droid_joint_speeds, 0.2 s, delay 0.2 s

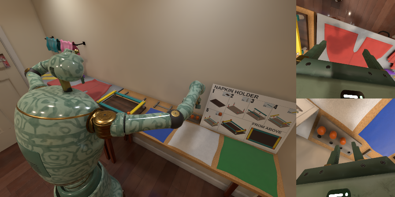R joints 103 60 -75 57 127 -112 -14, 613 -515 75, 12 14 -98, -74 67 1, 36. L joints 125 74 -81 118 164 -143 104, 433 355 190, 0 0 -100, 0 100 0, 110. Torso joints 172. Base. Camera -167 -610 687, 73 39 -57, 47 -88 0

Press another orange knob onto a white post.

[0.00, -0.02, 0.00, -0.04, 0.00, -0.02, -0.01, 0.67, 0.00, -0.01, 0.00, 0.00, 0.00, 0.00, 0.01, 0.00, 0.000, 0.000, 0.000, 0.00]
